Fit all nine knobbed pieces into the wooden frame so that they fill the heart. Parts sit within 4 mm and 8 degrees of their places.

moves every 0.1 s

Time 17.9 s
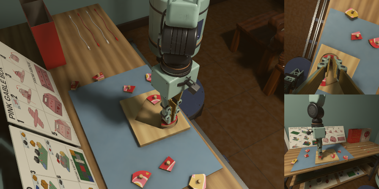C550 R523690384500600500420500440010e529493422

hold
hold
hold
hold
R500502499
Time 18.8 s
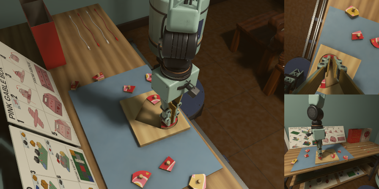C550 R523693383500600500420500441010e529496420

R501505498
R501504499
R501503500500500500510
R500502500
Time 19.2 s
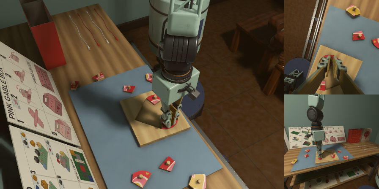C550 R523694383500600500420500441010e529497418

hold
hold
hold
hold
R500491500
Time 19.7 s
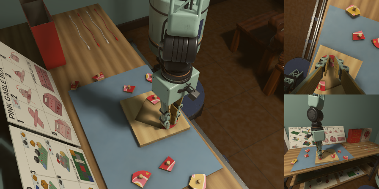C550 R523695383500600500420500441020e529498418

R499483499500500500513
R495479491500502500500
R490482479500505500500
R483489465500509499500
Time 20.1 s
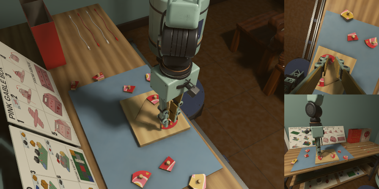C550 R521687378500600500418499443030e529493423

R477496455500511500500
R474501450500512500500
R476501450499513500500
R475500449499513501500
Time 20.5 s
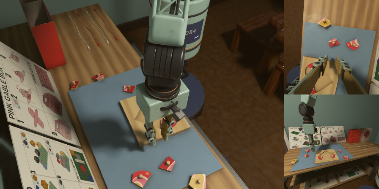C550 R511685358501600501409501459033e523500417

R475501450498512501500
R476501454498511501500
R479502460498510501500
R485507469498508501500
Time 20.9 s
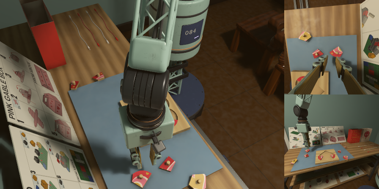C550 R501686338501600502403501476033e518510410

R490511479497505501500
R495512489497503501500
R498509497
hold
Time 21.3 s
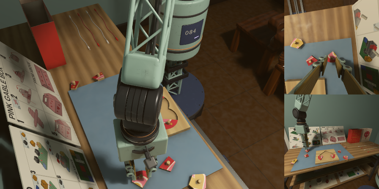C550 R498690332500600501402501481033e516516406

hold
hold
hold
R500509500
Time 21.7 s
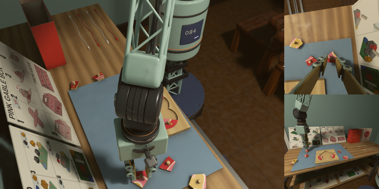C550 R498690332500600500402500481033e516515406

R501515500
R500516500
R500509500500500500467
R500505500
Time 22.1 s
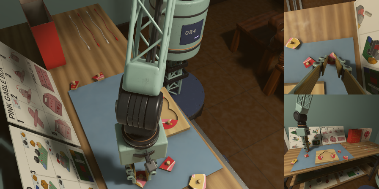C550 R498696332500600500402500481033e515519404

hold
hold
hold
hold
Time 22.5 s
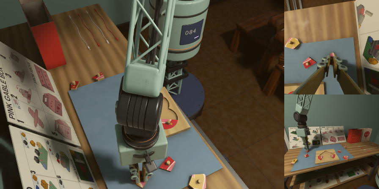C550 R498696332500600500402500481010e515519404

R500498500
R500491500
R500483502
R504477510500504500500
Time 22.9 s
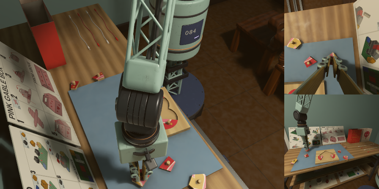C550 R498693332500600499402500481010e516517406

R508476520500510500500
R514480534501517500500
R519487545501523499500
R521494550501525499500
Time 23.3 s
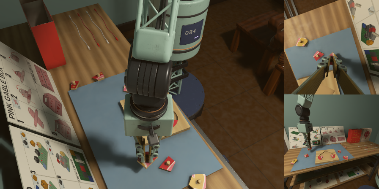C550 R504684346500600498400500506010e520504415

R521498550502525499500
R520501549503525499500
R521501550503525499500
R521500550502525499500
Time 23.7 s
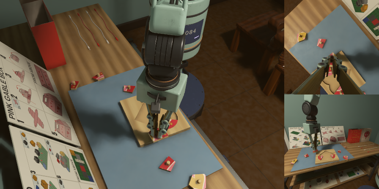C550 R513684368499600498410500543010e524494423

R520501549502524499500
R519504546503523499500
R517508540503520499500
R512511530502515499500
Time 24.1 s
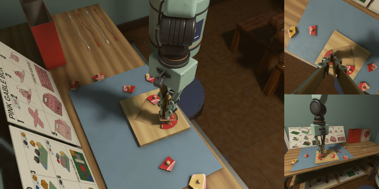C550 R521685388499600498430501571010e529489427

R508512520502510499500
R504511510502505499500
R501509503
R500505500
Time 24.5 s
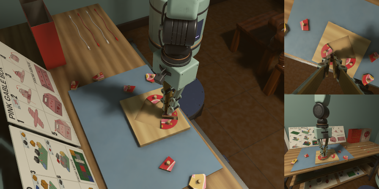C550 R524690394500600500437500578010e529491424

R500502499
hold
hold
R500501500499501500500
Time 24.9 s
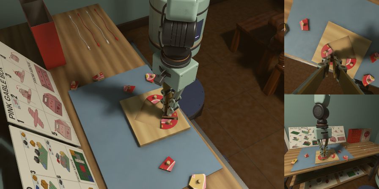C550 R524691394500600500437500578010e529492424

R499503499
R499505500
R500506500
R502506499
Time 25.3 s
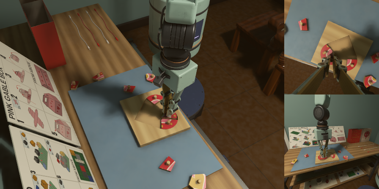C550 R524693393500600499438501578010e528493422

R503505498
R502504499
R501503500500500500510
R500502500
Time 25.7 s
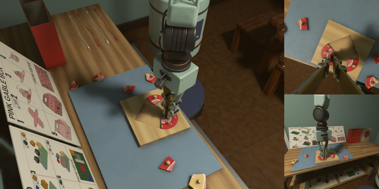C550 R524694393500600499438500578010e529495421

hold
hold
hold
hold
R500492500
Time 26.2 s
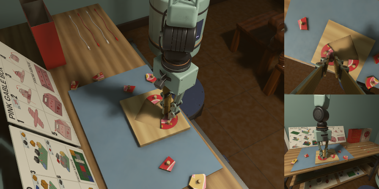C550 R524695393500600499438500578020e529495421

R500484501500501500513
R500479509500504500500
R499481517500508500500
R498489529500514500500
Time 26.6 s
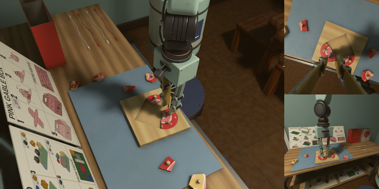C550 R524687397500600499443501582033e529488428

R497497538501519500500
R497500539501520499500
R497500535501517499500
R498500527501513500500
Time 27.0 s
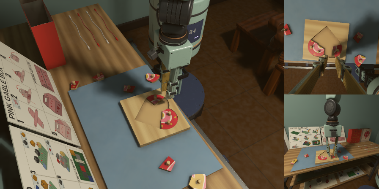C550 R523686413500600498468502595033e526485432

R499501518502508500500
R500504509502504500500
R500507502
hold
